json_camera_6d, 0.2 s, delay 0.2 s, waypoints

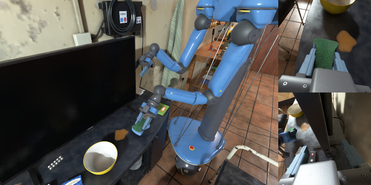R -14 -138 918, -55 81 -18, -73 -37 57, 80. L 10 185 753, -49 87 -9, -75 -36 55, 43. Camera 1370, 0 -83 -55
{"right": {"position": [-0.014, -0.138, 0.918], "rotation": [-0.394, -0.446, -0.804, -0.733, -0.375, 0.567], "gripper": 0.080}, "left": {"position": [0.010, 0.185, 0.753], "rotation": [-0.444, -0.340, -0.829, -0.751, -0.365, 0.551], "gripper": 0.043}}

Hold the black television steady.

{"right": {"position": [-0.016, -0.138, 0.914], "rotation": [-0.390, -0.447, -0.805, -0.738, -0.371, 0.563], "gripper": 0.080}, "left": {"position": [0.011, 0.185, 0.753], "rotation": [-0.448, -0.341, -0.826, -0.746, -0.367, 0.556], "gripper": 0.043}}
